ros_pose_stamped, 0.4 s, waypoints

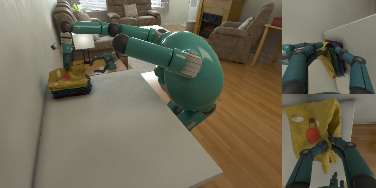R 712 -95 118, 17 23 -96, 25 -95 -18, 0, tips 0 -9 146, 12 5 147, -12 5 148. L 560 -153 83, 91 1 -41, -40 20 -89, 30, tips 0 24 146, 12 -23 147, -12 -23 146. Base. Camera 426 900 555, -14 -82 -56, -99 17 0
right_pose: {position: {x: 0.7117, y: -0.0950, z: 0.1182}, orientation: {x: -0.983, y: -0.118, z: -0.097, w: 0.106}}
right_gripper: {position: 0.0000}
right_thumb: {thumb_x: 0.0000, thumb_y: -0.0091, thumb_z: 0.1461}
right_index: {index_x: 0.0115, index_y: 0.0051, index_z: 0.1470}
right_middle: {middle_x: -0.0115, middle_y: 0.0049, middle_z: 0.1480}
left_pose: {position: {x: 0.5602, y: -0.1525, z: 0.0834}, orientation: {x: -0.533, y: 0.649, z: -0.339, w: 0.424}}
left_gripper: {position: 0.0299}
left_thumb: {thumb_x: 0.0000, thumb_y: 0.0242, thumb_z: 0.1456}
left_index: {index_x: 0.0115, index_y: -0.0228, index_z: 0.1465}
left_middle: {middle_x: -0.0115, middle_y: -0.0229, middle_z: 0.1463}
base: {forward: 0.0000, left: 0.0000, turn_left: 0.000}

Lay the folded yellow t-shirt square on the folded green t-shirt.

right_pose: {position: {x: 0.7148, y: -0.0878, z: 0.1354}, orientation: {x: -0.981, y: -0.119, z: -0.097, w: 0.120}}
right_gripper: {position: 0.0004}
right_thumb: {thumb_x: 0.0000, thumb_y: 0.0149, thumb_z: 0.1330}
right_index: {index_x: 0.0115, index_y: -0.0126, index_z: 0.1383}
right_middle: {middle_x: -0.0115, middle_y: -0.0159, middle_z: 0.1371}
left_pose: {position: {x: 0.5601, y: -0.1526, z: 0.0834}, orientation: {x: -0.533, y: 0.649, z: -0.339, w: 0.424}}
left_gripper: {position: 0.0300}
left_thumb: {thumb_x: 0.0000, thumb_y: 0.0241, thumb_z: 0.1456}
left_index: {index_x: 0.0115, index_y: -0.0228, index_z: 0.1464}
left_middle: {middle_x: -0.0115, middle_y: -0.0230, middle_z: 0.1462}
base: {forward: -0.0002, left: 0.0002, turn_left: 0.000}
